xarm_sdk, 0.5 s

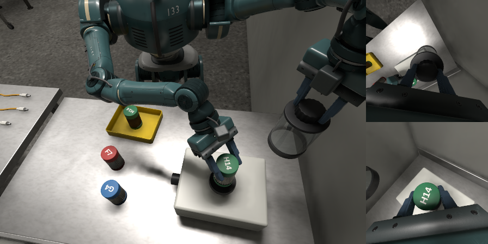R 586 191 221, 51 41 -76, 62 -78 0, 55. L 532 347 382, -1 0 -100, 83 56 -1, 48. Base. Camera 788 102 711, -58 -4 -81, 1 100 -6
right.set_servo_cartesian([586.1, 191.3, 221.5, 179.9, -40.7, 38.6])
right.set_gripper_position(422)
left.set_servo_cartesian([532.2, 346.8, 381.7, -179.4, -0.5, 124.4])
left.set_gripper_position(372)
base.move(0.0, 0.0, 0.0)

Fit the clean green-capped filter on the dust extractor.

right.set_servo_cartesian([586.0, 190.1, 208.6, 179.8, -40.6, 38.6])
right.set_gripper_position(395)
left.set_servo_cartesian([532.0, 346.7, 382.3, -179.5, -0.5, 124.4])
left.set_gripper_position(296)
base.move(-0.2, 0.0, 0.0)
